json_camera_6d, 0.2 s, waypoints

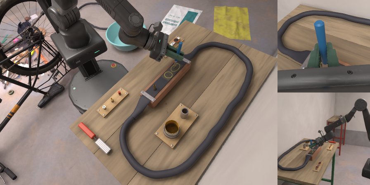R 168 -148 713, 91 36 22, -21 84 -50, 12. Camera 1462, -11 -52 -84
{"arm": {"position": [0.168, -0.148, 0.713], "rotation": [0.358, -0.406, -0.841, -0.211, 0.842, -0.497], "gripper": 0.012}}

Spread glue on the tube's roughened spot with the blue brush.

{"arm": {"position": [0.180, -0.161, 0.719], "rotation": [0.356, -0.405, -0.842, -0.208, 0.844, -0.494], "gripper": 0.000}}
